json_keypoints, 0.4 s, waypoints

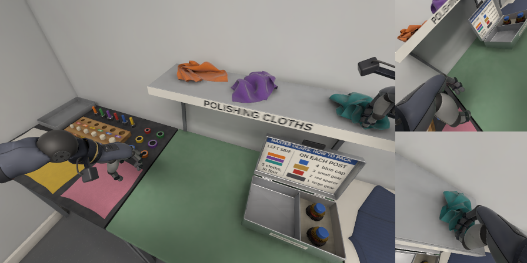R 487 -454 424, 6 -4 -100, 79 -61 7, 0, tips 17 42 122, 24 57 125, 6 55 124, -10 41 57, -22 41 51. L 455 224 242, 0 -1 -100, -71 70 -1, 46, tips 15 -16 124, 23 -77 126, 6 -78 125, -10 -40 66, -22 -40 59. Head 0 43. Camera 133 0 721, 73 0 -68, 0 -100 0
{"right": {"points": [479.3, -448.7, 543.7, 478.7, -447.6, 423.3, 494.5, -459.8, 424.7], "thumb": [16.9, 41.7, 122.4], "index": [24.0, 56.7, 124.9], "middle": [6.0, 55.2, 124.2], "ring": [-9.9, 41.4, 56.8], "little": [-21.7, 41.4, 51.3]}, "left": {"points": [454.7, 224.6, 362.4, 431.4, 247.1, 242.2, 478.5, 200.7, 242.5], "thumb": [14.8, -16.2, 124.3], "index": [23.3, -77.0, 125.5], "middle": [6.1, -77.6, 125.0], "ring": [-9.6, -40.0, 65.8], "little": [-21.6, -39.5, 59.4]}, "head": [0.000, 0.750]}

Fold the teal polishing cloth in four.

{"right": {"points": [478.9, -447.2, 553.8, 478.6, -446.2, 433.4, 494.3, -458.5, 434.9], "thumb": [18.0, 63.8, 112.5], "index": [21.1, 42.8, 119.9], "middle": [5.0, 44.3, 118.2], "ring": [-10.8, 43.5, 55.6], "little": [-21.3, 41.3, 51.7]}, "left": {"points": [455.1, 224.2, 362.2, 431.7, 246.7, 242.1, 478.9, 200.6, 242.4], "thumb": [14.8, -15.8, 124.3], "index": [23.1, -78.0, 125.5], "middle": [5.9, -77.3, 125.0], "ring": [-9.7, -39.9, 65.3], "little": [-21.3, -39.5, 58.8]}}
